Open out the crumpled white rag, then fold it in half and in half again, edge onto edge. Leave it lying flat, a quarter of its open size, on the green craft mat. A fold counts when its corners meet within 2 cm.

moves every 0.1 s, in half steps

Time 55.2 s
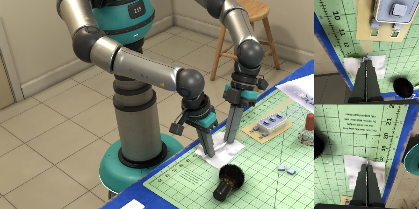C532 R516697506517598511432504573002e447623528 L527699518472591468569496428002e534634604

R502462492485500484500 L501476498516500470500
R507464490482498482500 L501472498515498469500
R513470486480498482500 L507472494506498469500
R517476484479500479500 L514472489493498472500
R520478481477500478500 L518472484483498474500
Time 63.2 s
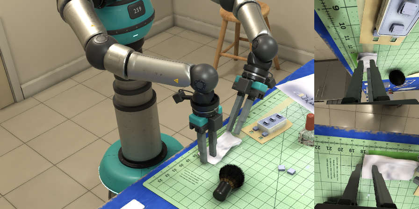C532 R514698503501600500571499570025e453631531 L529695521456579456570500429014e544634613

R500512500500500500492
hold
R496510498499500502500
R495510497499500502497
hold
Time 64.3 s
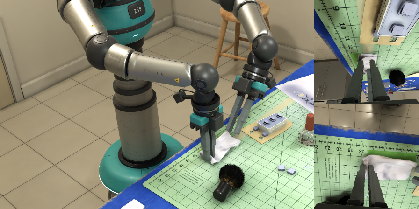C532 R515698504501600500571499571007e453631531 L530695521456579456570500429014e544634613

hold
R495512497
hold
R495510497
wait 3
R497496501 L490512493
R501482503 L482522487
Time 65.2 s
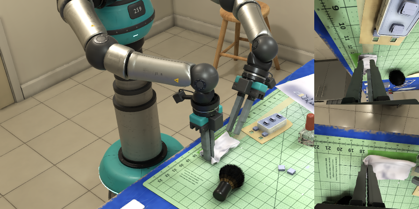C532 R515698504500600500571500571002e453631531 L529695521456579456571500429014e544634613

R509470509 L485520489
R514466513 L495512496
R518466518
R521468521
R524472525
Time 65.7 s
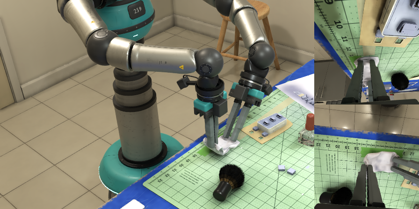C532 R518690507500600500571500571002e455627531 L527699519456579456570500429014e541636611

R525478527
R526486528
R526494528
R526500525
R523502522 L503498504
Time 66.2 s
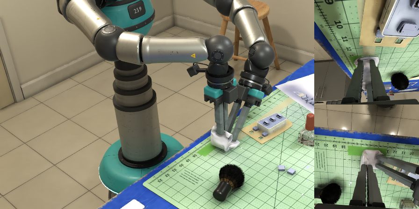C532 R525686515500600500571500571002e460626534 L527699519456579456570500429014e541636611

R513502515 L513480515
R506502507499500502500 L526462528
R505508504491500509500 L545452546
R507518508481500517500 L556452560500500500527
R510522511475500524500 L564458570e550472566
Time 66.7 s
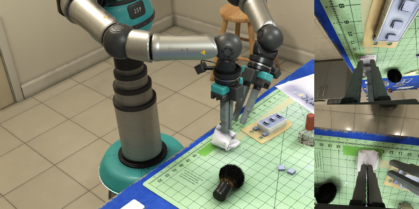C532 R528689517493600493570510570002e466626537 L536689529457579456571499429020e551631622

R509522509476500522500 L562464569500500500540
R509520509484500515500 L552474558
R507520508 L539482543
R506522507 L520492523
R506522505 L506498507
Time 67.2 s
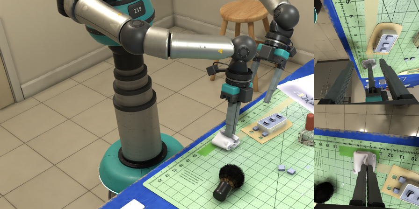C532 R530694520482597482569525568002e474629544 L548683542457579456571499429060e559628635

hold
R502504501
hold
hold
R500498500500500500512
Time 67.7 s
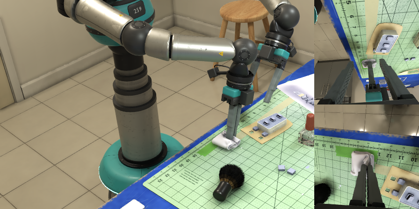C532 R531696520482597482569525568002e475629545 L548683542457579456571499429060e559628635

R500494500
R503482504
R505470504500500500508
R502470496505500494500e485478484
R495478487513500486509
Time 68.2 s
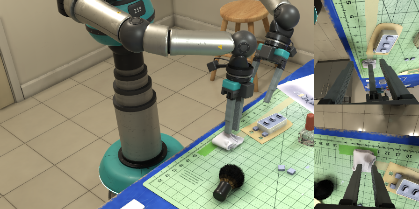C532 R531690520486598484569521569026e474626543 L548683542457579456571499429060e559628634

R490488480519500483500
R490490480522500482505
R491494482518500484500
R493496486513500486500
R497498492
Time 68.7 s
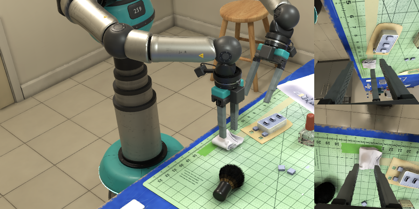C532 R529688516499600499571501571035e464626536 L548683542457579456571499429060e559628635

hold
hold
R493504514500500500495
R484510528500500500490
R481514531
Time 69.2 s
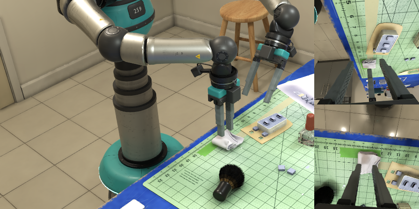C532 R526689519500600500571500571025e461627534 L548683542457579456571499429060e559628634

R484518528
R489522519
R493524510
R498524504
R499522502
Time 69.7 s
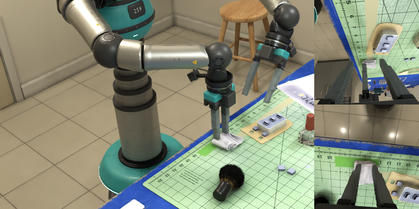C532 R524695523500600500571500571025e457631533 L548683542457579456571499429060e559628635

R500514500
hold
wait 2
R500502500
R500506500
R500508500
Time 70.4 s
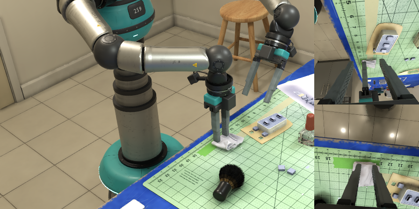C532 R524697522500600500571500571025e458632534 L548683542457579456571499429060e559628635

R500508500
R500510500
R500510500
R500510500
hold
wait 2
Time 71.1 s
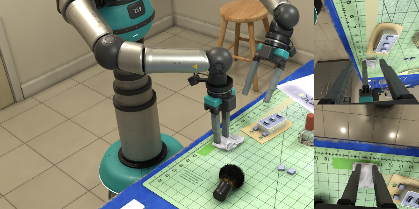C532 R525698522500600500571500571025e458632534 L548683542457579456571499429060e559628635

R500494500
R500476500500500500497
R503464495
R505462489501500498490
R513472473500500500489
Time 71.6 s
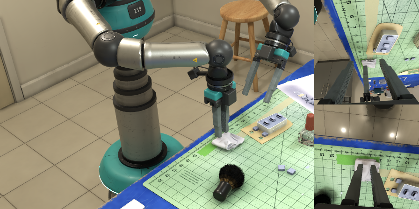C532 R525693522500600500571500571018e458630533 L548683542457579456571499429060e559628635

R519484460500500500494
R516492461
R513494468
R509498482
hold
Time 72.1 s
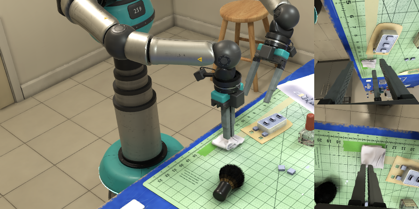C532 R529689513500600500571500571004e465627537 L548683542457579456571499429060e559628635

hold
R498500499
R498502499
R494514495
R491526491
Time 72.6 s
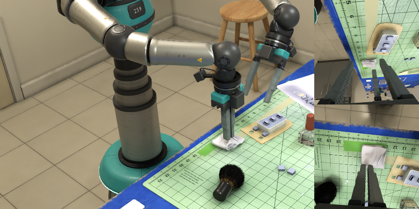C532 R528691513500600500571500571004e465628537 L548683542457579456571499429060e559628635

R494528493
R500522500
R505518504
R505518504
R503512504
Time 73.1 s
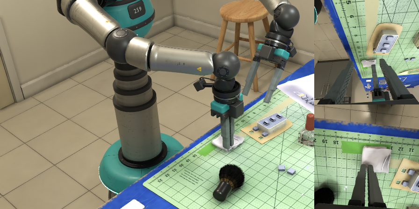C532 R528697512500600500571500571004e465631538 L548683542457579456571499429060e559628635

hold
R500500500
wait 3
R500502500
R500504500
R500504500
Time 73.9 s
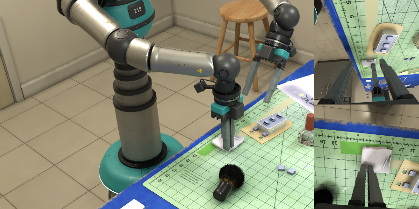C532 R528698512500600500571500571004e466631538 L548683542457579456571499429060e559628635

R502504501500500500511
R505502504
R507502508500500500518
R507502508
R508502511500500500515
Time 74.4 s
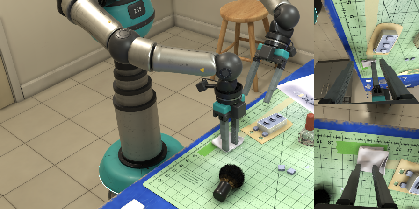C532 R530698514500600500571500571031e467631539 L548683542457579456571499429060e559628635

R510500511
R509502509
R505500504
R503498504
hold
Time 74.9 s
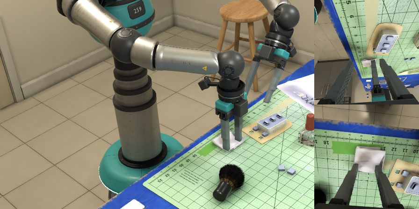C532 R531698516500600500571500571039e468631539 L548683542457579456571499429060e559628635

hold
hold
R500482500
R500464500500500500490
R498458499500500500490
R498466499500500500487
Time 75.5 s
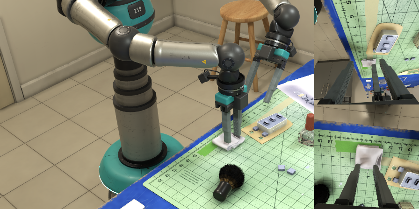C532 R531692516500600500571500571029e467629538 L548683542457579456571499429060e559628635

R498480499
hold
hold
hold
R495496496500500500511 L490508484503500499494
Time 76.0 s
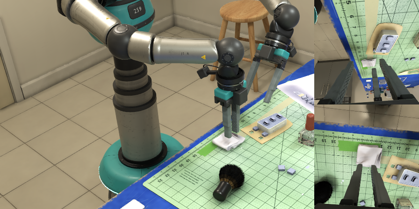C532 R531689516500600500571500571020e466628538 L548683542457579456571500429059e559628635

R490492489500500500528 L477514465506500496484
R484488482 L464522445507500494500
R483484481502500501529 L459526436508498493489
R484484482 L456528435509496491500
R485486484500502500519 L459526438509496491495e445496425
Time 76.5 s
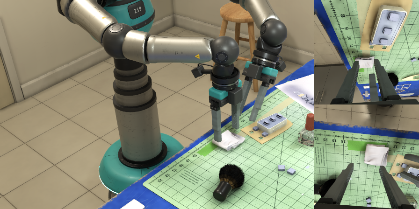C532 R527686511500600501571499571065e464626536 L538690527462584462572501430031e549629618

R486490487 L469520450506498492500e448496437
R489492490 L479512466e462500455
L489506481501500498500
hold
hold
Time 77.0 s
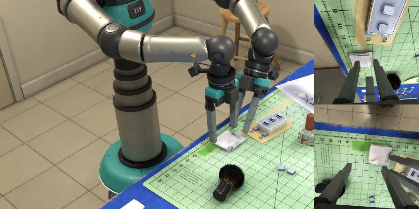C532 R525684509500600500571500570070e462625535 L534692520465586464572500430030e540628607

hold
hold
L499510497500500500488
L496522494500500500487
L495524496
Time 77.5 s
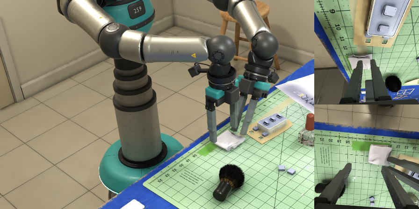C532 R525684509500600500571500570070e462625535 L533695520465586464572500430017e539630606

L497522496499498497500
R500500500 L501520498
L500518500
L500510500498500499500
hold
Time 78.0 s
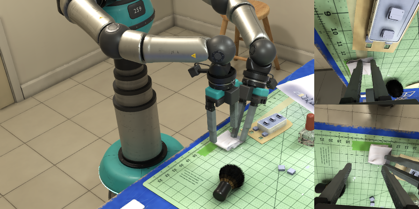C532 R525684509500600500571500570070e462625535 L533699519467586462572498431017e538632606

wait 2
L500502500
hold
L498504499
L499506497
L498506499500500500492
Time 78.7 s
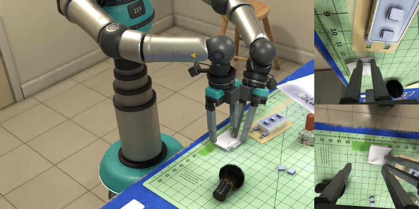C532 R525684510500600500571500570070e462625535 L533699519466586462573498431016e537632606

hold
L500504500500500500494
hold
L500506500500500500506
hold
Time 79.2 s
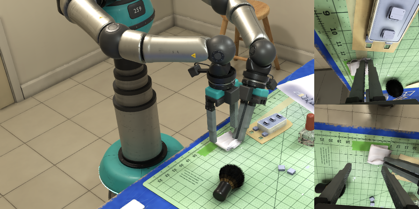C532 R525684510500600500571500570070e462625535 L533699519466586462572498431006e538633606

L500506500502500501495
hold
hold
L500506500501500498500
hold
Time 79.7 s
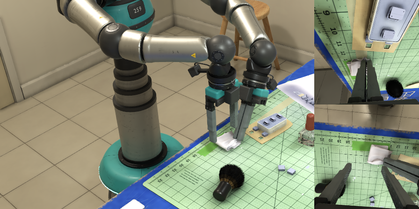C532 R525684510500600500571500570070e462625535 L533699519466586462572498431002e537633606

hold
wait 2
L500496500
L498488499
L497482496
L498480495
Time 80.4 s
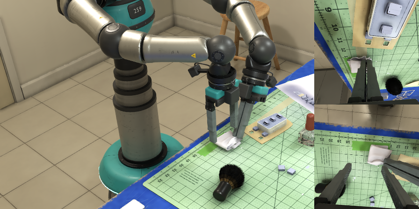C532 R525684509500600500571500570070e462625535 L533696519467587463572498431002e538631606

L496480494
L496482494
L497488496
hold
hold
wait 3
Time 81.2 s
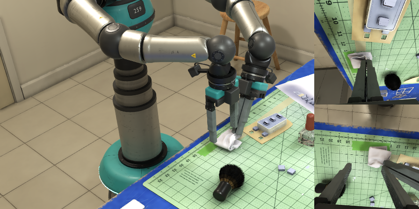C532 R525684509500600500571500570070e462625535 L532693518466586463572498431002e537630605

R495498496500500500503 L496506498
R490496493500500500508 L493512497
R486496491 L493514497498498499500
R485496490 L496514500
R488496492 L499514502
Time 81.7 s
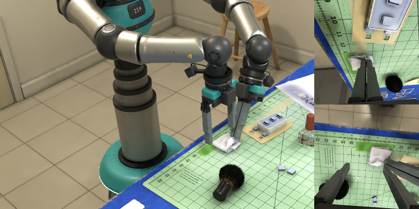C532 R523683508500600500571500570078e460625533 L531696517467586462573498432002e537631606

R492498494 L497514501
R495498496 L498510499
L500504500
hold
hold
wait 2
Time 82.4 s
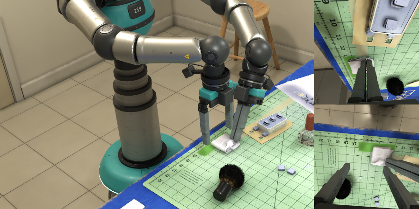C532 R521683507500600500571500570078e459625533 L531698517467586462573498432002e537632605

L501502498500500500510
L501502498500500500508
hold
hold
L499498502500500500509
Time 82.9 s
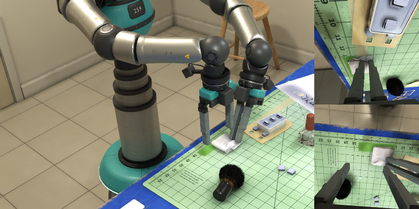C532 R521683507500600500571500570078e459625533 L531698517467586462573498432010e536632605

L499500502
L500502500
L499504497
hold
L498502499
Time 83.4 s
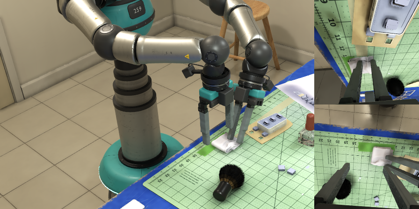C532 R521683507500600500571500570078e459625533 L530699517467586462573498432018e536633605

L498504499
hold
hold
L503486504
L508468511500500500520
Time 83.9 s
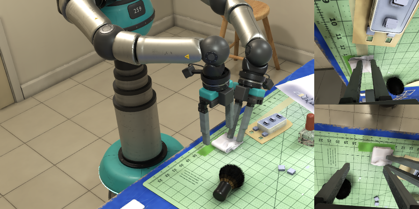C532 R521683507500600500571500570078e459625533 L531697517467586462573498432019e537632605

L518456522
L522454533500500500540
L527450542500500500535
L527452546500500500539
L524460538
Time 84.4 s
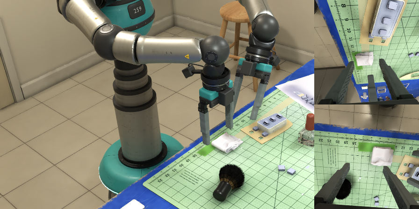C532 R521683507500600500571500570078e459625533 L537684527468586461573497432063e549626617

L516474527
L507486512
hold
hold
hold
hold
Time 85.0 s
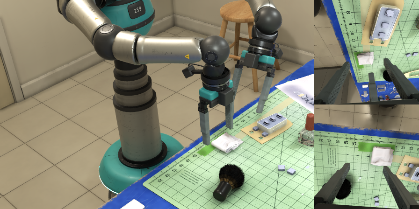C532 R521683507500600500571500570078e459625533 L539682530467586462573498432080e552624620

R490486498 L502488510
R478472494 L505474522e517480524
R468458489 L509460533e523472535
R461450488 L509452537e523472540
R459446487 L508450539e521474539
